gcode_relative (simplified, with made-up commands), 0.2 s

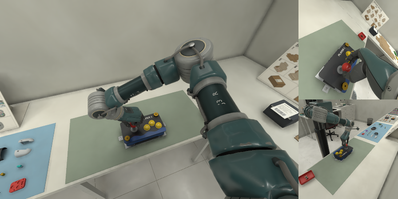R 472 -74 100, 0 0 -100, 11 -99 0, 25, tips 15 27 124, 24 67 125, 5 67 125, -10 41 57, -22 41 51. Base. Head -20 46. Camera 130 -29 610, 65 -24 -72, -34 -94 0

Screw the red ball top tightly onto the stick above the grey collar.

G91 G1 X1.0 Y0.0 Z-0.1 A0.1 B0.0 C-24.8 S10.8
M100 (little) -0.6 1.7 -1.4
